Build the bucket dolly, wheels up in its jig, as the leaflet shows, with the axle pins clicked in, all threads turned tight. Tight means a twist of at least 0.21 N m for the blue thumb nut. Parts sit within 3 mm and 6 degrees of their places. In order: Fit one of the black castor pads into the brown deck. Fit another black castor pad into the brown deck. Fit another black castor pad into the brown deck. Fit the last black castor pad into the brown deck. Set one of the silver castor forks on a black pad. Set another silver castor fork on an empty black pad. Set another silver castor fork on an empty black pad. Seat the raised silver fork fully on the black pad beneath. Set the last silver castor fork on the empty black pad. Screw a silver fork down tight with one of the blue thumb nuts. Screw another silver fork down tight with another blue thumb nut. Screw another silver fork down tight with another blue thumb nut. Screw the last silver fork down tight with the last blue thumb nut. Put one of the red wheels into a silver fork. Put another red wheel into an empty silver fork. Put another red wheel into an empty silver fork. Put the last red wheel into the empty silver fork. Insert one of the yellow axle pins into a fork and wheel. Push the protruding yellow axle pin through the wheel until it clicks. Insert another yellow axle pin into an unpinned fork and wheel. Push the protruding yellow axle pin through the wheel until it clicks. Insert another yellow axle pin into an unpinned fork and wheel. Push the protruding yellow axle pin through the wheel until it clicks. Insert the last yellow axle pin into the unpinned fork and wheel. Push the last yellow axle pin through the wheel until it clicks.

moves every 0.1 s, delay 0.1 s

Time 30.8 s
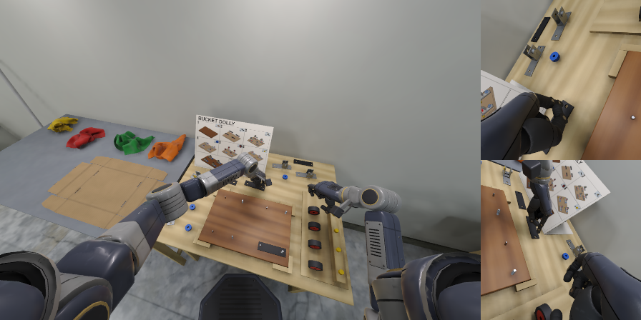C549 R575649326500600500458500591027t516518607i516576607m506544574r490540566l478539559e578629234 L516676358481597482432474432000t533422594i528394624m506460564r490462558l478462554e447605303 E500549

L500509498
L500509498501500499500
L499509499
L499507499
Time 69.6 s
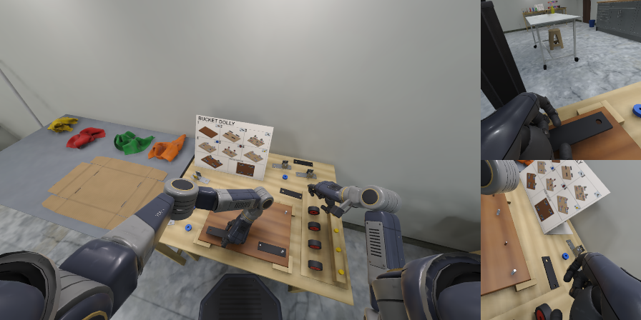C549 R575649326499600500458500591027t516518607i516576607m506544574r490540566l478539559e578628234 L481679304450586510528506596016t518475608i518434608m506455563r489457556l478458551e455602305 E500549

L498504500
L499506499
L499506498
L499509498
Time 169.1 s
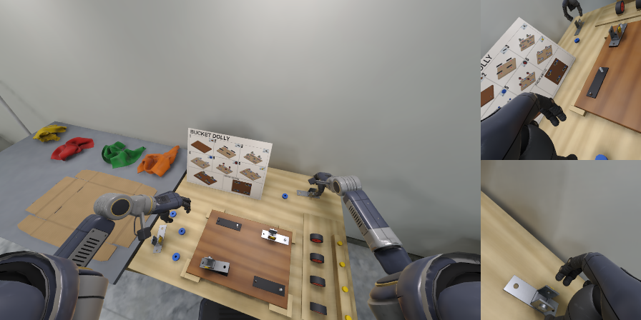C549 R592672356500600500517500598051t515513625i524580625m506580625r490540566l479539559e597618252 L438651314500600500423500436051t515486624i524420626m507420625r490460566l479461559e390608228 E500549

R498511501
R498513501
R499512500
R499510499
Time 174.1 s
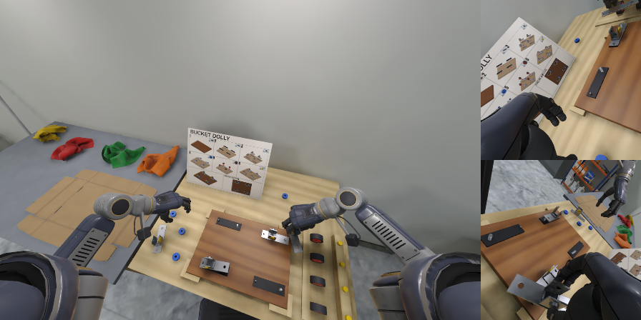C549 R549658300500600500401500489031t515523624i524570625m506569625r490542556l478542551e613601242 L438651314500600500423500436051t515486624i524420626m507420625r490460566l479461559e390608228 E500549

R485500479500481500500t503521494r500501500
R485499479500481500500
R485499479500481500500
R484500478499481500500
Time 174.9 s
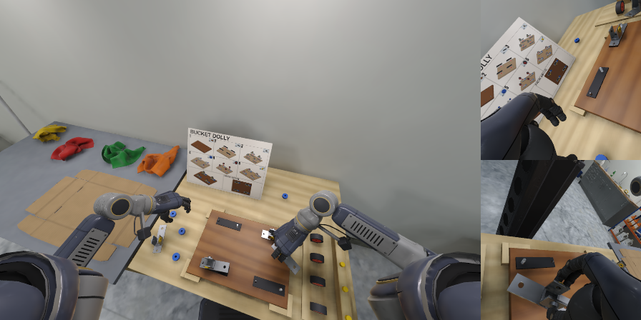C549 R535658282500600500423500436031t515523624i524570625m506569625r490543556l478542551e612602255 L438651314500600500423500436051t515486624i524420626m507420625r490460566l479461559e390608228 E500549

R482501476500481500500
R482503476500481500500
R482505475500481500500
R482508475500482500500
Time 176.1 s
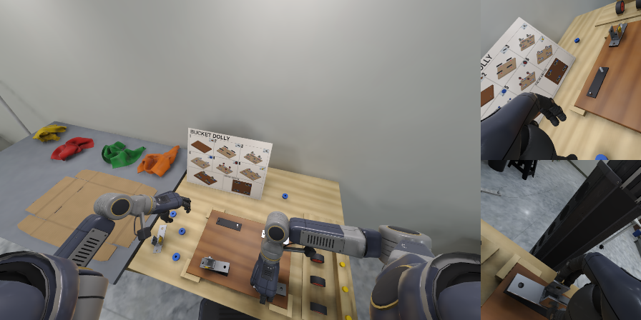C549 R520669263500600499473499404031t515523624i524570625m506569625r490543556l478542551e597609275 L438651314500600500423500436051t515486624i524420626m507420625r490460566l479461559e390608228 E500549

R501500501499505496500
R500499502499505494500
R500499501499505494500
R500501500
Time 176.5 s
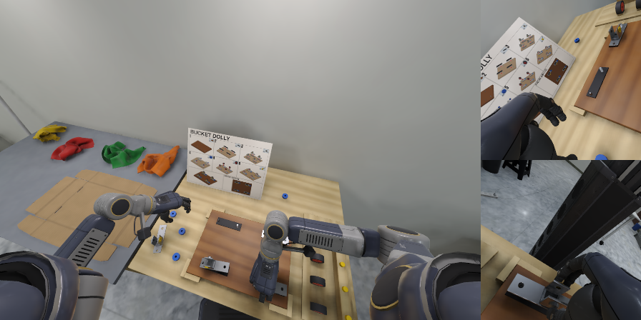C549 R520669263507600498466500406031t515523624i524570625m506569625r490543556l478542551e596610276 L438651314500600500423500436051t515486624i524420626m507420625r490460566l479461559e390608228 E500549

hold
R500502499
R500504499
R501506499
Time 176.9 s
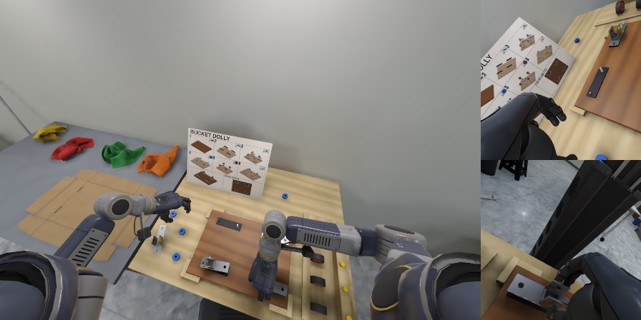C549 R520670264508600497465500406031t515523624i524570625m506569625r490543556l478542551e595611276 L438651314500600500423500436051t515486624i524420626m507420625r490460566l479461559e390608228 E500549

R501508499
R500509499
R500508499
R501509499
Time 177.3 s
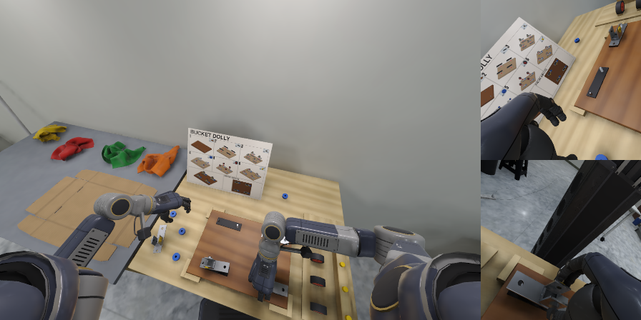C549 R520672263508600497465500406031t515523624i524570625m507569624r490543556l478542551e595611276 L438651314500600500423500436051t515486624i524420626m507420625r490460566l479461559e390608228 E500549

R501508500
Rt502517496i499488497
R500501499t501515496m499493498
hold
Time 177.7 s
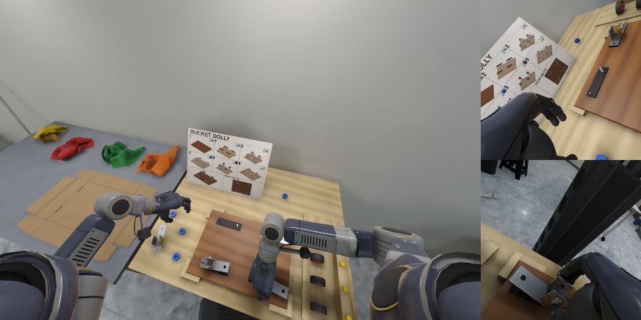C549 R520675264508600497465500406023t516528623i524567625m506566623r490543556l478542551e595611276 L438651314500600500423500436051t515486624i524420626m507420625r490460566l479461559e390608228 E500549

hold
R501496499
R501491499
R500488499
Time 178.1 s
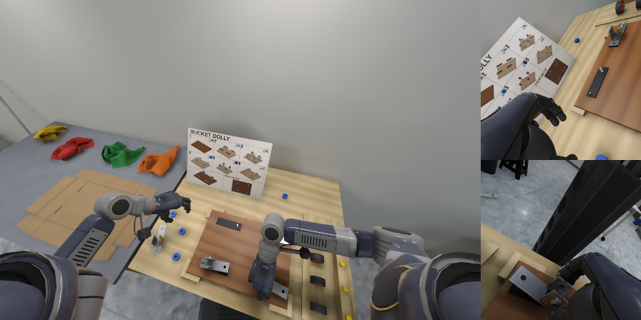C549 R521674264508600497465500406023t516528623i524567625m506566623r490543556l478542551e595611276 L438651314500600500423500436051t515486624i524420626m507420625r490460566l479461559e390608228 E500549

R500488499
R501489499
R500489499
R500493499
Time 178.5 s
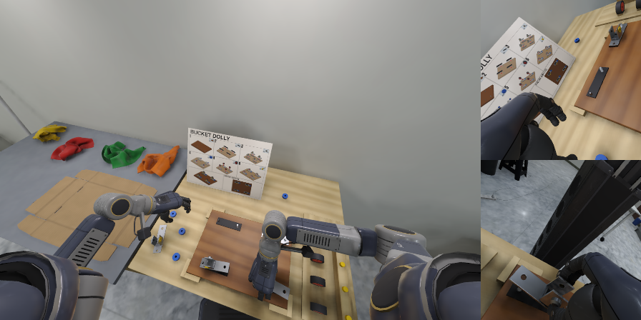C549 R521669264508600497465500406023t516528623i524567625m506566623r490543556l478542551e596610276 L438651314500600500423500436051t515486624i524420626m507420625r490460566l479461559e390608228 E500549

Rt500516496m500495499
hold
hold
R501501499500498503500
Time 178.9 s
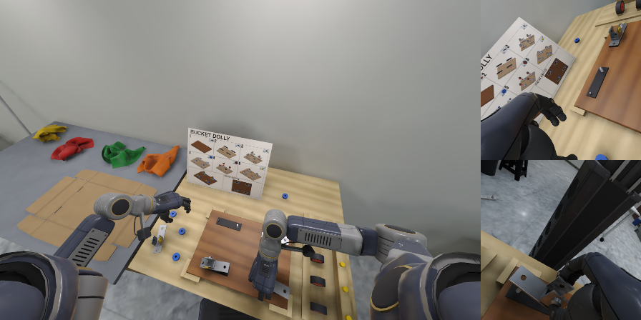C549 R520668263508600497465500406023t515528624i524567625m506566624r490543556l478542551e596610276 L438651314500600500423500436051t515486624i524420626m507420625r490460566l479461559e390608228 E500549

R500503499500495505500
R500504499500494506500
R500503499500494507500
R500503499500494507500
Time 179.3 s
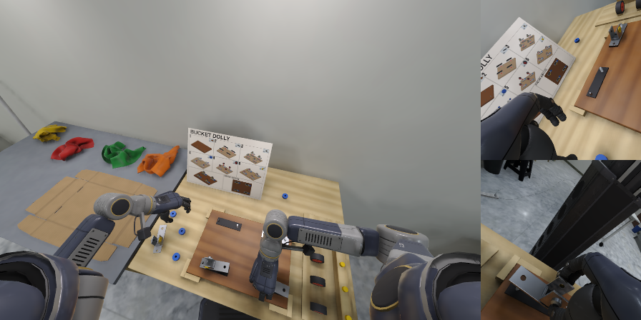C549 R520669263501600497471498404023t515528624i524567625m506566624r490543556l478542551e597610275 L438651314500600500423500436051t515486624i524420626m507420625r490460566l479461559e390608228 E500549

R500504499500494506500
R500502499500496504500
hold
hold
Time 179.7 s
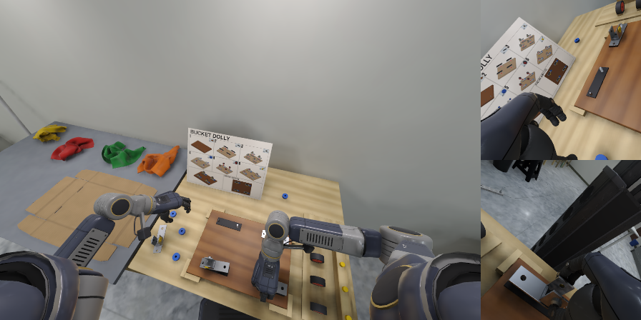C549 R520670263493600497479496402023t515528624i524567625m506566624r490543556l478542551e598609275 L438651314500600500423500436051t515486624i524420626m507420625r490460566l479461559e390608228 E500549

R502499500500502501500
R502499500500503503500
R502499500
R501499499500501501500
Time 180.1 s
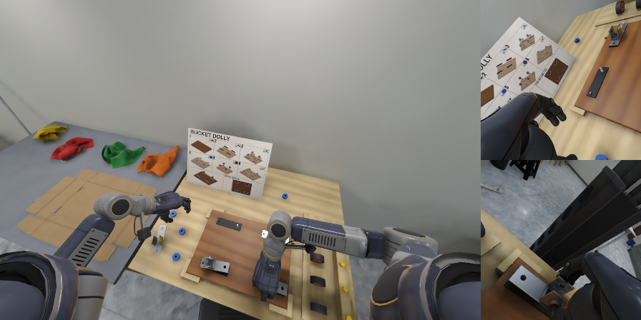C549 R520670264491600497476495403023t515528624i524567625m506566624r490543556l478542551e600609273 L438651314500600500423500436051t515486624i524420626m507420625r490460566l479461559e390608228 E500549

R500501500
R500504500
R500506499
R500507499
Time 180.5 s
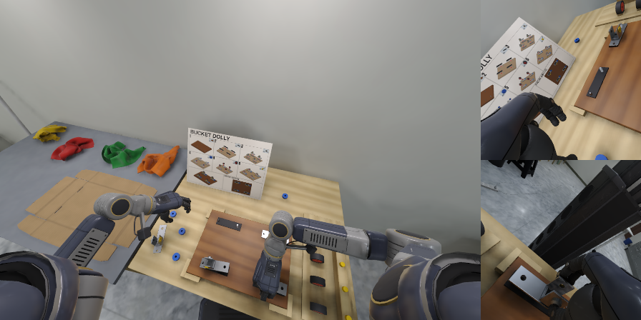C549 R520671264490599497476495403023t515528624i524567625m506566624r490543556l478542551e599609273 L438651314500600500423500436051t515486624i524420626m507420625r490460566l479461559e390608228 E500549

R501508499
R501508499
R500506499
R500504499
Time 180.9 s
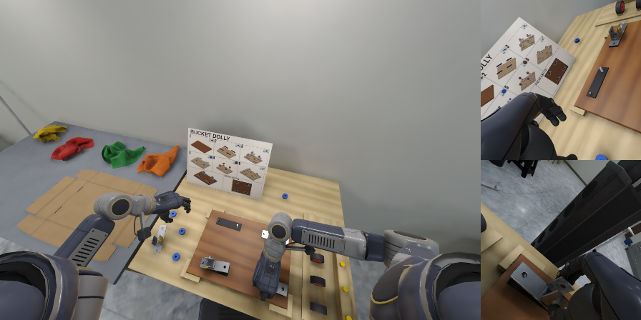C549 R520675264490599497476495403023t515528624i524567624m506566624r490543556l478542551e599610272 L438651314500600500423500436051t515486624i524420626m507420625r490460566l479461559e390608228 E500549

R501503499
hold
hold
R501498499
R501493499
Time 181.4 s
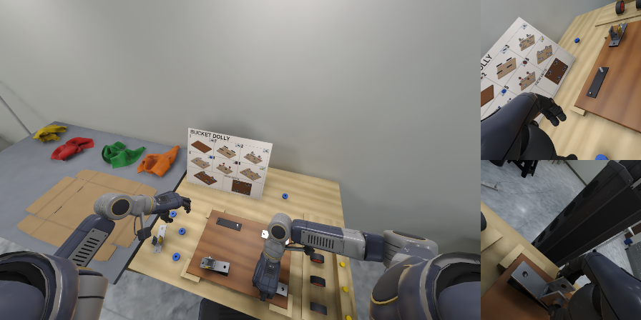C549 R520675264490600497476495403023t515528624i524567624m506566624r490543556l478542551e599610272 L438652314500600500423500436051t515486624i524420626m507420625r490460566l479461559e390608228 E500549

R501490499
R500488499
R500488499
R500489499
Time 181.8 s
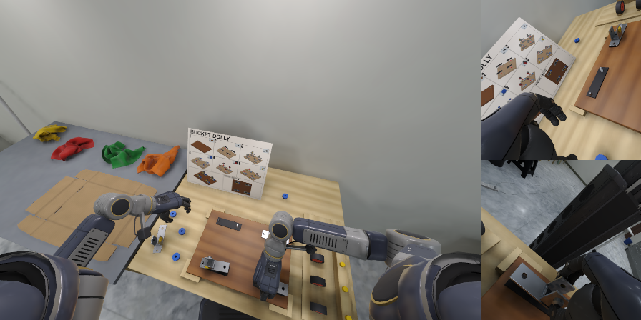C549 R520670264490599497476495403023t515528624i524567624m506566624r490543556l478542551e600609273 L438651314500600500423500436051t515486624i524420626m507420625r490460566l479461559e390608228 E500549

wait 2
R501499499
hold
R500500499501500500500
R501502499503500501500
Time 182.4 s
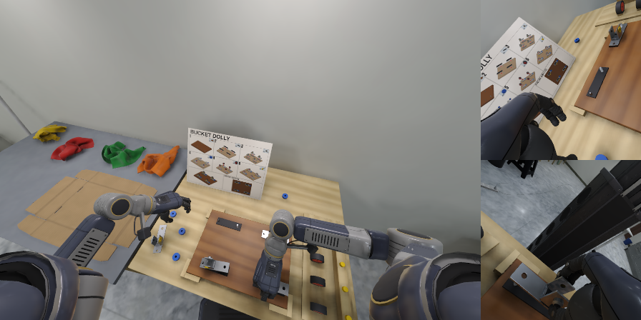C549 R520669264490599497476495403023t515528624i524567624m506566624r490543556l478542551e600608273 L438651314500600500423500436051t515486624i524420626m507420625r490460566l479461559e390608228 E500549

R501503499504500503500
R501502499
hold
hold
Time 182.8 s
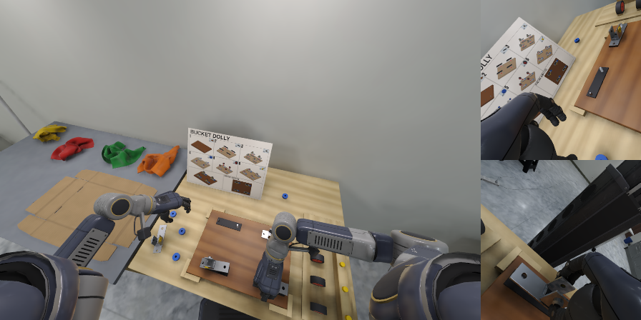C549 R520670264488599501476498403023t515528624i524567624m506566624r490543556l478542551e601607272 L438651314500600500423500436051t515486624i524420626m507420625r490460566l479461559e390608228 E500549

R499500499502499500500
R499501499503498500500
R499502499
R500503499
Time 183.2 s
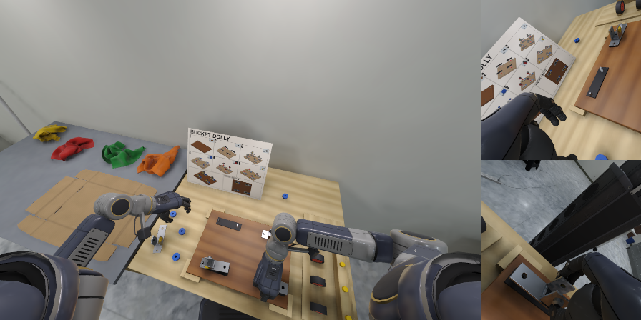C549 R520670264488599503477501403023t515528624i524567624m506566624r490543556l478542551e601608272 L438651314500600500423500436051t515486624i524420626m507420625r490460566l479461559e390608228 E500549

R501506499
R501508499
R500508499
R500508499
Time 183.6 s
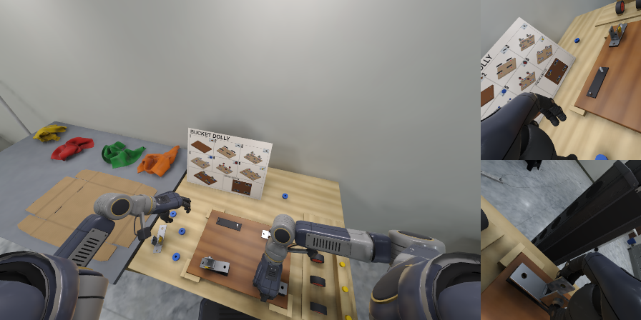C549 R520673264488599503477501403023t515528624i524567624m506566624r490543556l478542551e601608272 L438651314500600500423500436051t515486624i524420626m507420625r490460566l479461559e390608228 E500549

R500506499
R501504499
hold
hold
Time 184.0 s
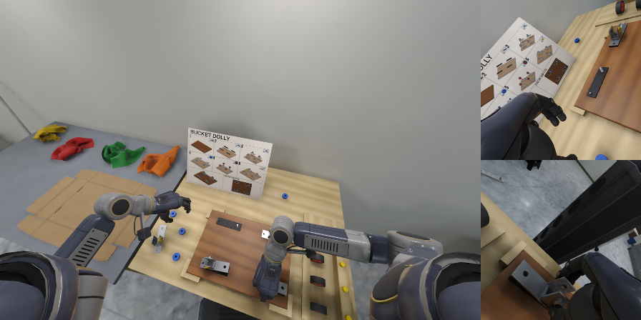C549 R520675264488599503477500403023t515528624i524566624m506566624r490543556l478542551e600609272 L438652314500600500423500436051t515486624i524420626m507420625r490460566l479461559e390608228 E500549

R501498500
R501493499
R500490499t502515496m500493497
R500488499
R500488499
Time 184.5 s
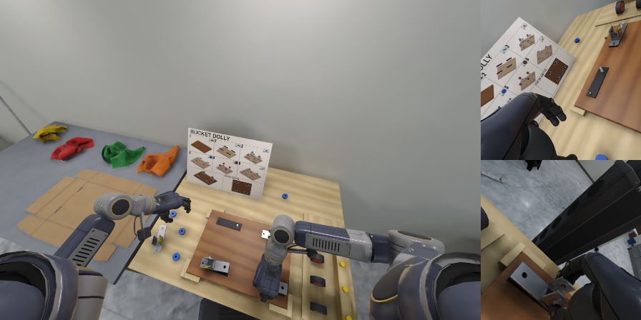C549 R520672264488599503477501403023t515528624i524567624m506566624r490543556l478542551e601608272 L438651314500600500423500436051t515486624i524420626m507420625r490460566l479461559e390608228 E500549

R501489499
hold
hold
R500499499
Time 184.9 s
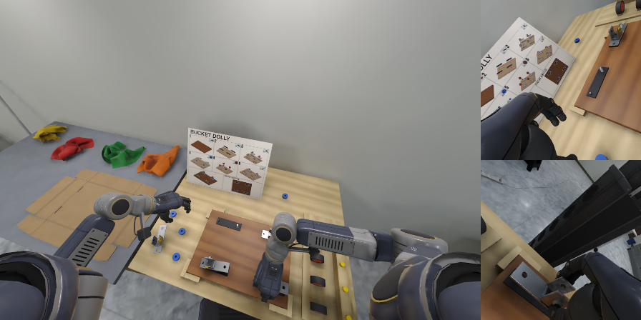C549 R520669264488599503477501403023t515528624i524567624m506566624r490543556l478542551e601607273 L438651314500600500423500436051t515486624i524420626m507420625r490460566l479461559e390608228 E500549

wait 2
R500501499498500501500
R500504499497500502500
R500506499496499503500
R500506498494499504500
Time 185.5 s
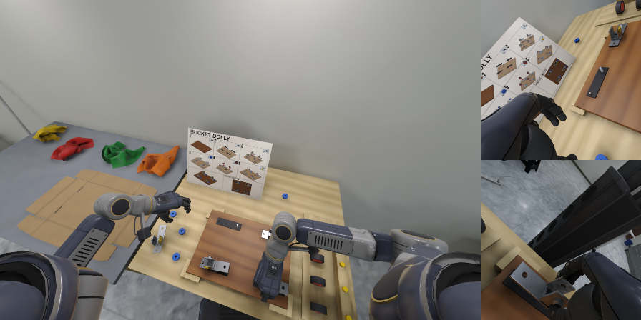C549 R520670264486599500478497403023t515528624i524567624m506566624r490543556l478542551e601608272 L438651314500600500423500436051t515486624i524420626m507420625r490460566l479461559e390608228 E500549

R500505499494499503500
R500504499496499503500
R500503498498500502500
R500501498
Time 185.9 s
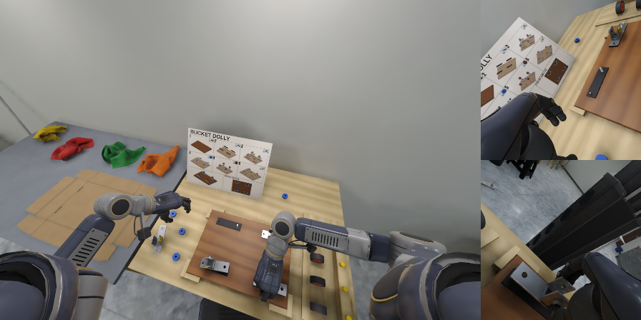C549 R519672263481598493479489403023t515528624i524567624m506566624r490543556l478542551e601609271 L438651314500600500423500436051t515486624i524420626m507420625r490460566l479461559e390608228 E500549

hold
hold
R500500500501500498500
hold
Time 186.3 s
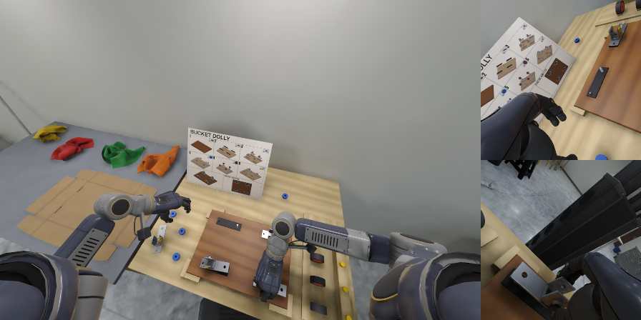C549 R519672263482598493479489403023t515528624i524567624m506566624r490543556l478542551e601609271 L438651314500600500423500436051t515486624i524420626m507420625r490460566l479461559e390608228 E500549

R500502499501499498500
R500504499
R501506499500500500500
R501507499
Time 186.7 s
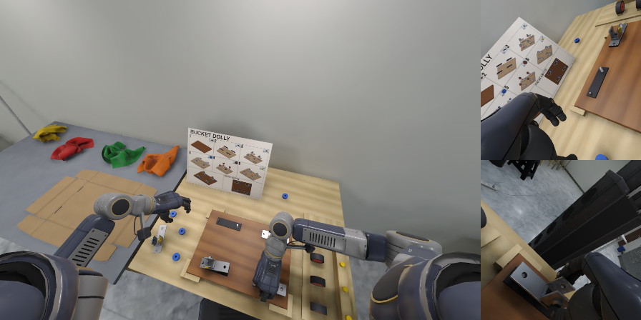C549 R519674263483598493479490403023t515528624i524567624m506566624r490543556l478542551e600609272 L438651314500600500423500436051t515486624i524420626m507420625r490460566l479461559e390608228 E500549

R500508499
R500508499
R501506499
R501503499
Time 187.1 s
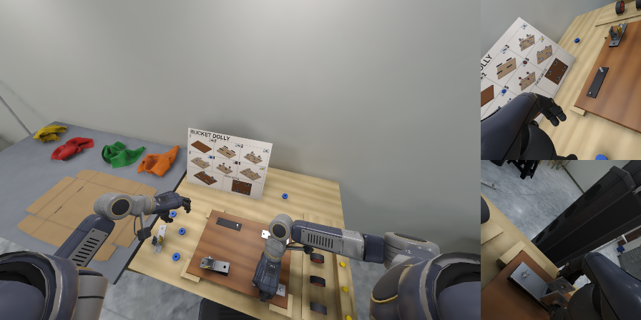C549 R519678263483598493479490403023t515528624i524567624m506566624r490543556l478542551e599610271 L438651314500600500423500436051t515486624i524420626m507420625r490460566l479461559e390608228 E500549

R500501499
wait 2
R500501499t500508498i499495498m500497499
Rt500499500i500499500m500499500
Rt500498500i500502500m500501500
Rt500498500i500503500m500503500
Rt500497500i500504500m500504500
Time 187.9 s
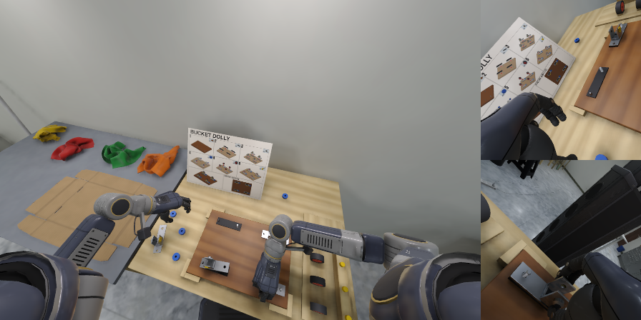C549 R519678263483598493479490403027t515525624i524569624m506568624r490543556l478542551e599610271 L438651314500600500423500436051t515486624i524420626m507420625r490460566l479461559e390608228 E500549

Rt500492500i500508500m500508500r500499502l500499501
Rt500488501i500510501m500511501r500500504l501497503
Ri500508501m500509501r500499504l501498505
Ri500505501m500506501r500498506
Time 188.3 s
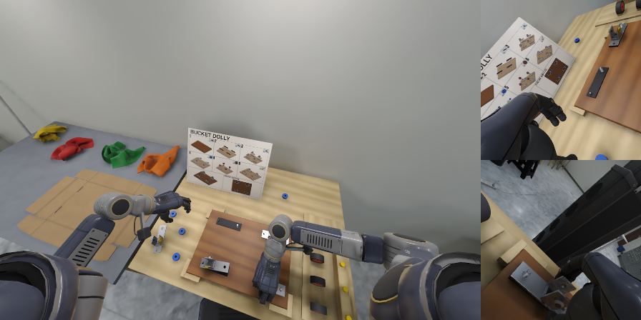C549 R519678263483598493479490403049t515515624i524579625m506579625r490542560l479539554e599610271 L438651314500600500423500436051t515486624i524420626m507420625r490460566l479461559e390608228 E500549

Rr500498505l500500502
Rt500499500r500499504l500500503
hold
Rr500500502 L502496499500499500500
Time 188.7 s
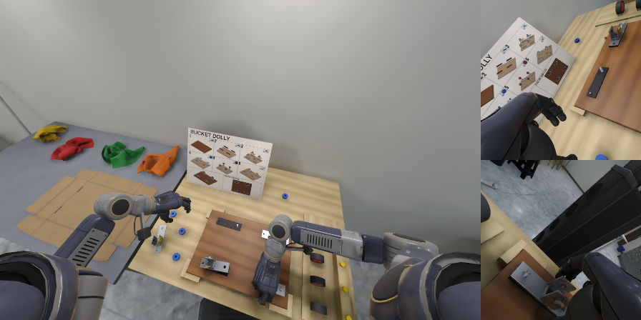C549 R519678263483598493479490403053t515513625i524581626m506581625r490540565l478539558e599610271 L438651314500600500423500436051t515486624i524420626m507420625r490460566l479461559e390608228 E500549

Rl500500502 L506490500500497499500
L512482501499494499500
L517473502498491498500
R501496500 L525469503498488497500
